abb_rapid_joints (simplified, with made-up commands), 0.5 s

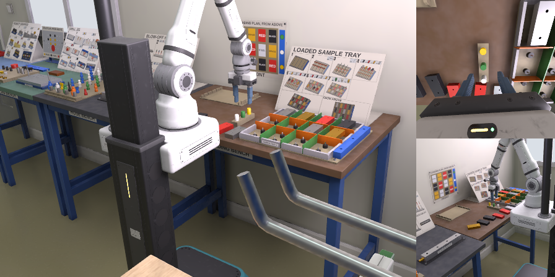R joints 4 22 132 -1 25 -6, 438 -28 101, 0 -1 -100, 4 -100 1, 54. Torso joints 555. Base. Camera -989 -978 673, 71 58 -40, 61 -79 -6
MoveAbsJ [4.0,21.9,132.5,-0.8,25.3,-5.7], v10, fine, tool0;
g_MoveTo 53.8;
Set_torso [554.9];
Set_base [0.0,0.0,0.0];

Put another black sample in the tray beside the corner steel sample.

MoveAbsJ [-14.4,23.7,130.0,0.8,26.2,9.4], v300, fine, tool0;
Set_base [-0.1,0.0,0.0];
